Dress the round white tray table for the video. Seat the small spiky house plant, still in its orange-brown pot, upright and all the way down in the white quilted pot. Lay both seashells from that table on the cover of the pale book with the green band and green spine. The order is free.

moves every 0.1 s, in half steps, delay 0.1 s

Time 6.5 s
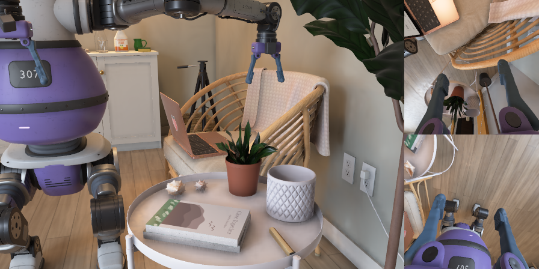C516 R400525441500600500403500477100e320480448 L553539547500600500597500523100e488475500

hold
L502502500503500493500
L504506499505500481500
L504510499508500473500
L504512501509498466500
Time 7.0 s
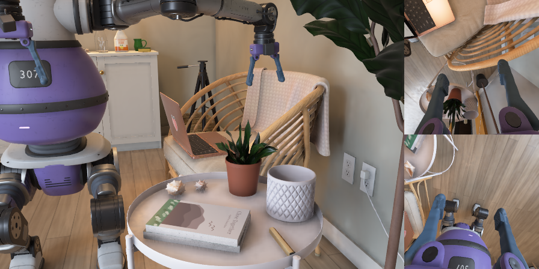C516 R400525441500600500403500477100e320480448 L553540547510599503597490523100e485476498

L504510501511498464500
L504508499513498466500
L504508499513498466500
L504508501515498465500
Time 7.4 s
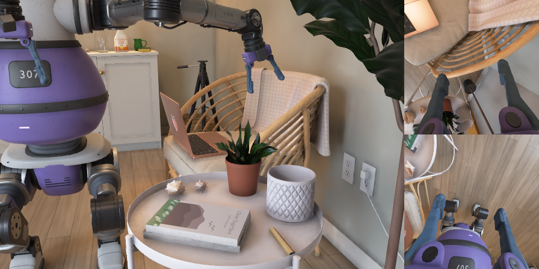C516 R400524441500600500403500477100e321480448 L554542547536593511590463522100e475480490

L502508502517498467500
L502508500515498467500
L500508500517498467500
L498510500520498469500
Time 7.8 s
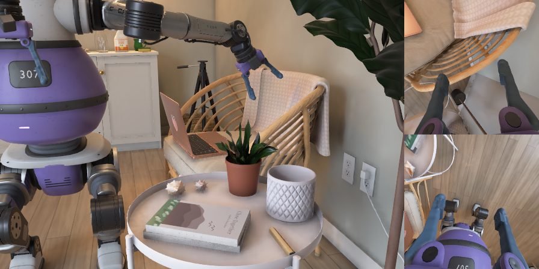C516 R400525441500600500403500477100e321480448 L555544547558578523577438517100e464490484

L498510498520498469500
L498508498520498469500
L496510499522498470500
L494510499524498472500
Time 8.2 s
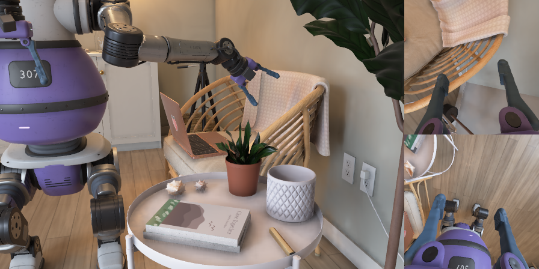C516 R400524441500600500403500477100e321480448 L554546547574558535560420507100e450505482

L491510495524498472500
L491510493524500472500
L489512494526500474500
L485512494529500476500
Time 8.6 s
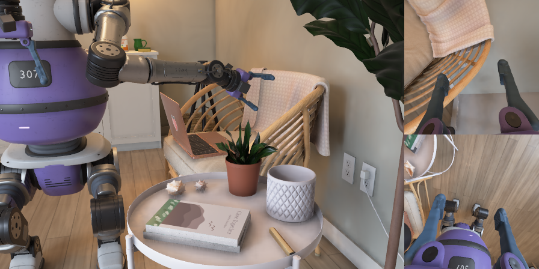C516 R400525441500600500403500477100e321480448 L552548546583534544541409491100e437517484

L483512492529500477500
L481512493531500477500
L478514489531502479500
L476514487532502481500
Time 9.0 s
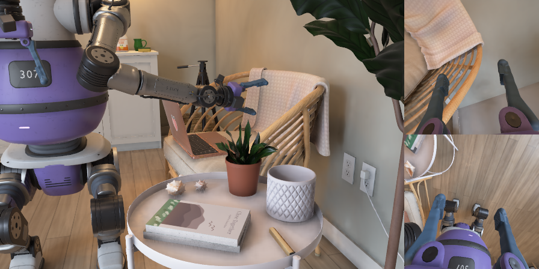C516 R400525441500600500403500477100e320480448 L548551544587508548525408470100e431520485

L474512486532504483500
L471514484534504485500
L469516482534506487500
L469518480535508489500
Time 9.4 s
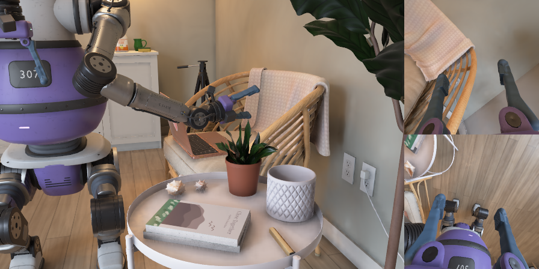C516 R400524441500600500403500477100e320480448 L542554541588485545513416447100e428525488

L468516478535510491500
L466518477536510495500
L466518475536510495500
L466518473534512497500e476520518
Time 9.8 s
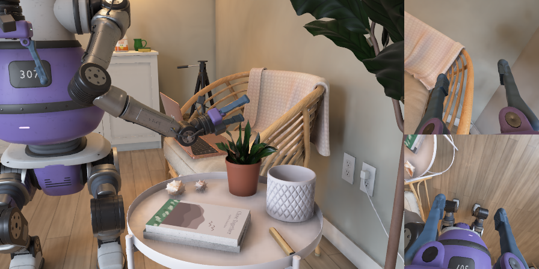C516 R400524441500600500403500477100e320480448 L534558535590469532504433425100e422531493

L465518471534514499500e485508508
L467516469532516499500e492500501
L469518466533518501500e496496499
L470520464533518503500e495496497
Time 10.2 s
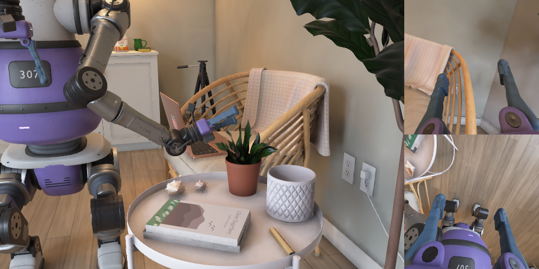C516 R400524441500600500403500477100e320480448 L526562529592463513494455411100e419534495

L470518462531520503500e490498501
L472518462529522506500e488498502
L474518459527522508500e495494495
L475518457527524508500e502490490
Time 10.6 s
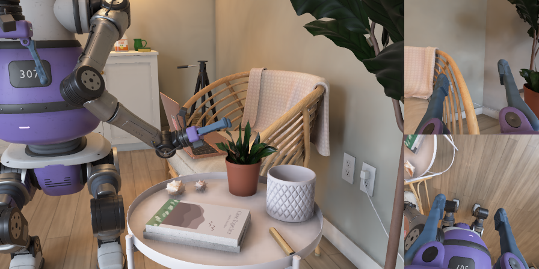C516 R400524441500600500403500477100e320480448 L521566521593465492483474405100e417533495

L479518455526526508500e505488491
L481518454524526509500e499492496
L485518452524526511500e501492494
L486516449522528511500e497494494
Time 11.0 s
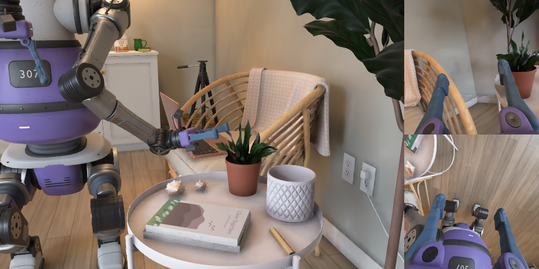C516 R400524441500600500403500477100e320480448 L515571510591477466463493407100e417531493

L488514447518530511500e501496496
L490516445516532512500e507494495
L493516442514532512500e508498499
L495516440512532512500e503504504
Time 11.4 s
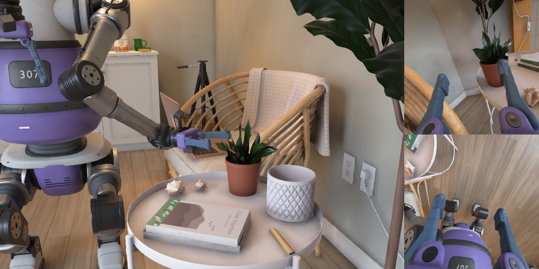C516 R400524441500600500403500477100e320480448 L513574499583489446446501416100e418529492

L496512446508530513500e503508506
L497510456506526511500e505508505
L500506472505518507500
L500502488
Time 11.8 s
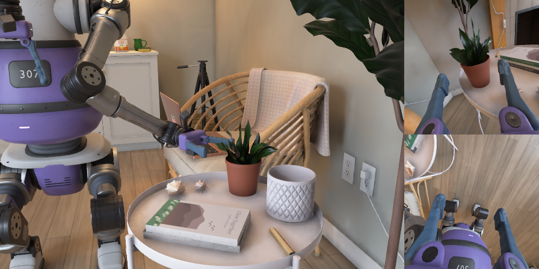C516 R400524441500600500403500477100e320480448 L512577487568501427427500432100e418530493

hold
hold
L510502486
L522504470
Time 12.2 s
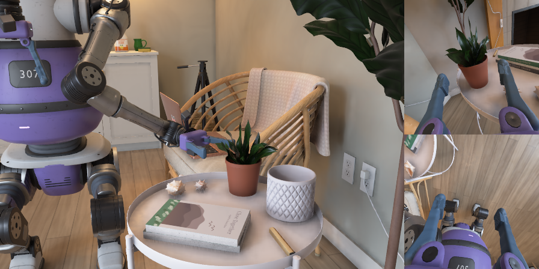C516 R400525441500600500403500477100e320480448 L512577486567502426426500433100e419530493

L527504466
L528504468
L524502472
L520502475
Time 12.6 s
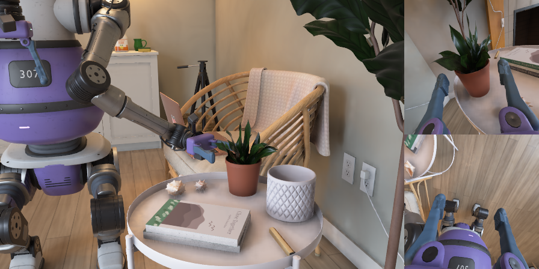C516 R400525441500600500403500477100e320480448 L518578478567502426426500433100e422530492

L519500479
L519500479
L519500479e519494493
L519500479
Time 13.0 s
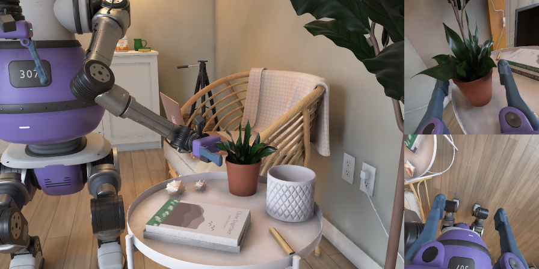C516 R400525441500600500403500477100e320480448 L523578473567502426426500433100e425529491

L517500481
L515500482
L508500489500500500500
hold
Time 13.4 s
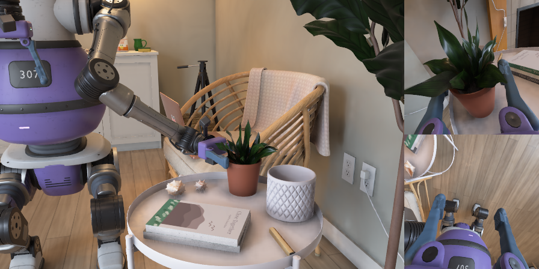C516 R400524441500600500403500477100e320480448 L526578469567502426426500433100e429528490

hold
L500500500500500500491
hold
hold
hold
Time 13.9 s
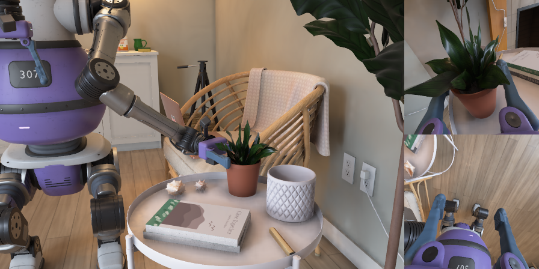C516 R400524441500600500403500477100e320480448 L526578469567502426426500433094e429528490

hold
L500500500500500500496
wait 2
L500480502
L500458500
L500430498
L503412495e484454474
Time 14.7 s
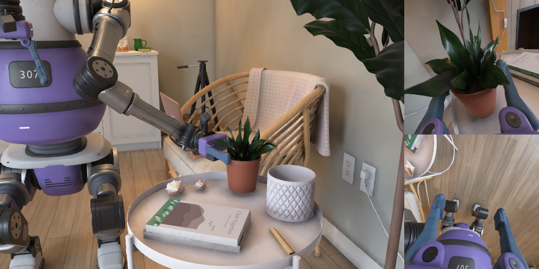C516 R400525441500600500403500477100e320480448 L526574469567502426426500433094e427526489

L515410482e496450472
L527420464e507454477
L542440445e519462481
L555458433e534470487
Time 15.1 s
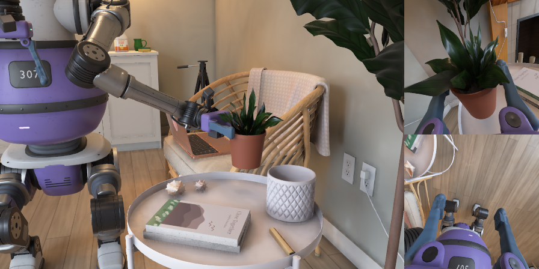C516 R400525441500600500403500477100e321480448 L529556465567502426426500433094e426516483

L558472429e541474490
L556476427
L552486432
L547498438
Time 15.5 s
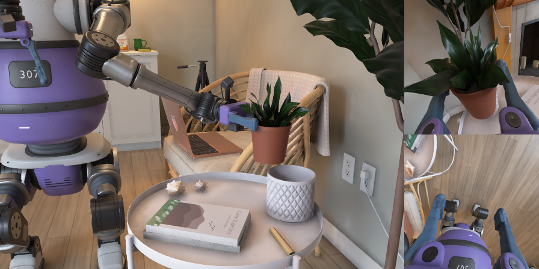C516 R400525441500600500403500477100e320480448 L542548449567502426426500433094e434510481

L536508454
L522512470
L510510486
hold
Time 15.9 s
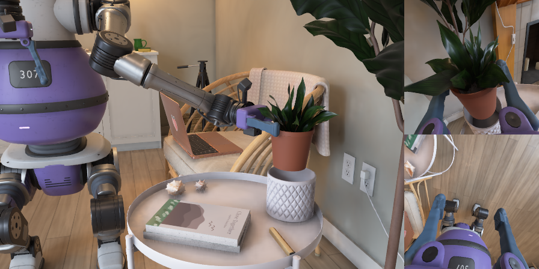C516 R400525441500600500403500477100e320480448 L550549439567502426426500433094e442511482

hold
hold
L500516502
L501536504
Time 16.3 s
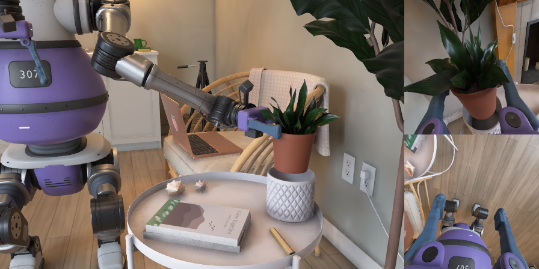C516 R400525441500600500403500477100e320480448 L551550438567502426426500433094e443511482

L501550504
L500556502e519528517
L500558502e521528519
L500556500e519530521
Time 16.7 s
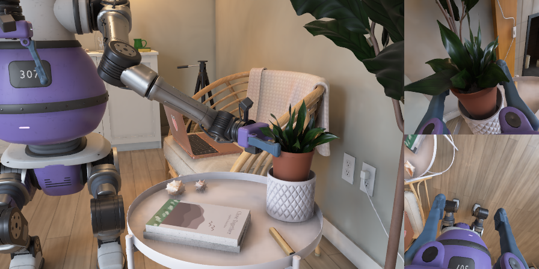C516 R400524441500600500403500477100e320480448 L551562439567502426426500433094e446517486

L498546500e515526518
L498532500e512516512
L500524500
L500520500
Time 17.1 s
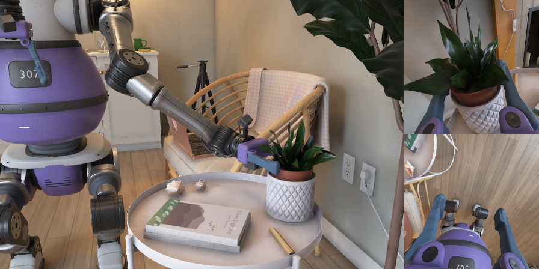C516 R400525441500600500403500477100e320480448 L551571439567502426426500433094e449522490

L500510500
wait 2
L500502500
L500504500500500500510
hold
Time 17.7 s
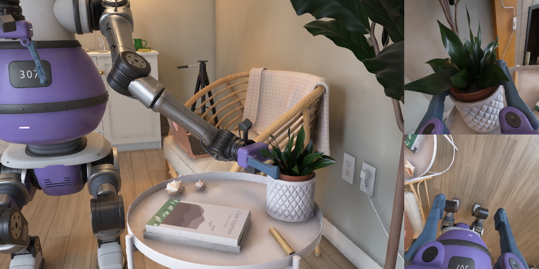C516 R400525441500600500403500477100e320480448 L551573439567502426426500433094e451524491

hold
L500504502
hold
L498502502493500493500
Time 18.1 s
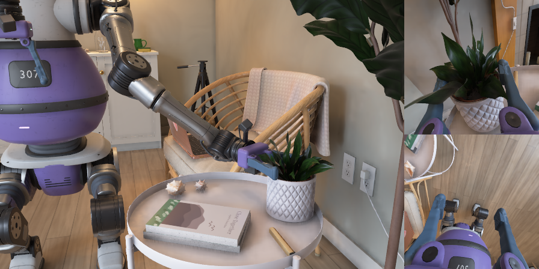C516 R400524441500600500403500477100e320480448 L551573439567501426426500433100e451524491

L493502507486500488500
L485500518488500490500
L474500528495500495500
L472498528
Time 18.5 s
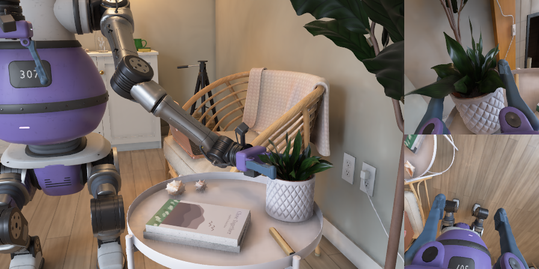C516 R400525441500600500403500477100e320480448 L549573441567492426426500433100e451527493

L479494521
L490496512
hold
L500500500
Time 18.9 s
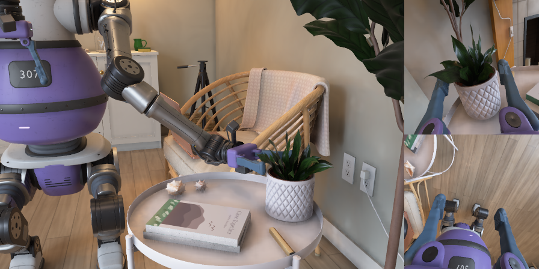C516 R400525441500600500403500477100e321480448 L545573446567491426426500433100e446527492

hold
L498498502
L486494514502500502500
L472486528507500505500
L456476545512500510500
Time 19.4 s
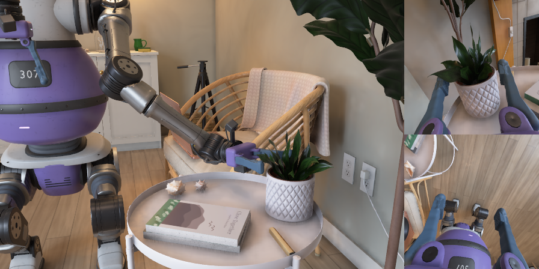C516 R400525441500600500403500477100e320480448 L543572447567492426426500433100e444527491

L446470557516500516500e429464470
L441474555519502517500e434462475
L444484545521504517496e443466482
L448498528524508515500e456474488
